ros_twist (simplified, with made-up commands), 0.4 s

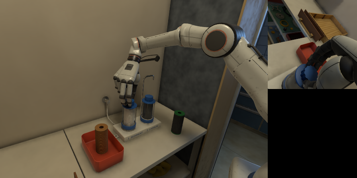R 660 -68 997, -1 1 -100, -22 97 1, 35, tips 21 38 176, 34 95 178, 10 95 178, -15 61 79, -31 60 72. Base. Camera 271 488 1326, 51 -78 -37, -82 -57 6

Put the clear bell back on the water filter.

twist: {linear: {x: -0.002, y: -0.001, z: -0.003}, angular: {x: -0.02, y: 0.01, z: -0.99}}
gripper: {position: 0.020}
thumb: {thumb_x: 0.000, thumb_y: 0.000, thumb_z: 0.000}
index: {index_x: 0.000, index_y: 0.000, index_z: 0.000}
middle: {middle_x: 0.000, middle_y: 0.000, middle_z: 0.000}
ring: {ring_x: 0.000, ring_y: 0.000, ring_z: 0.000}
little: {little_x: 0.000, little_y: 0.000, little_z: 0.000}
cmd_vel: {linear: {x: 0.000, y: 0.000}, angular: {z: 0.000}}
